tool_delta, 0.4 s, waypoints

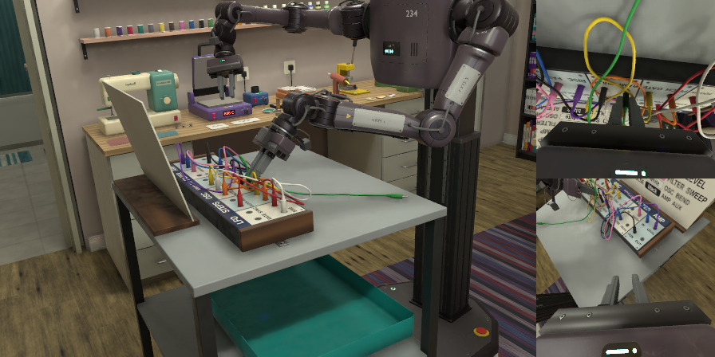R -148 285 1620, 2 83 -56, -98 11 13, 22. L -66 415 1195, -60 74 -30, 47 2 -88, 10. Base. Camera 491, -2 33 94, 100 6 0

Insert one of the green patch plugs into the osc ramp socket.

R500501501500500500500 L515502513500504500490 B500500500
